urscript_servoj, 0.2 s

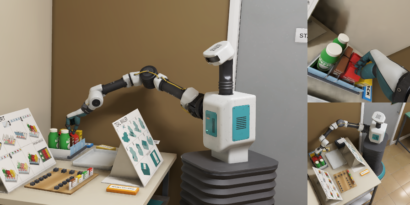R joints -36 122 62 -71 27 -146, 535 -632 976, 6 -10 -99, 76 -64 11, 0, tips 14 39 125, 23 52 126, 6 54 125, -10 42 56, -22 42 51. Torso joints 286. Base. Camera 1164 1502 1470, -46 -88 -14, -89 45 5
servoj([-0.6269, 2.1253, 1.0832, -1.2418, 0.4782, -2.5547])
rq_move(255)
set_thumb([0.014, 0.039, 0.125])
set_index([0.023, 0.052, 0.126])
set_middle([0.006, 0.054, 0.125])
set_ring([-0.010, 0.042, 0.056])
set_little([-0.022, 0.042, 0.051])
set_torso([0.286])
set_base([0.000, 0.000, 0.0000])

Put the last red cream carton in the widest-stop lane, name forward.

servoj([-0.6350, 2.1286, 1.0810, -1.2370, 0.4739, -2.5536])
set_thumb([0.017, 0.060, 0.117])
set_index([0.021, 0.042, 0.122])
set_middle([0.005, 0.044, 0.121])
set_ring([-0.010, 0.043, 0.056])
set_base([0.000, 0.000, -0.0005])
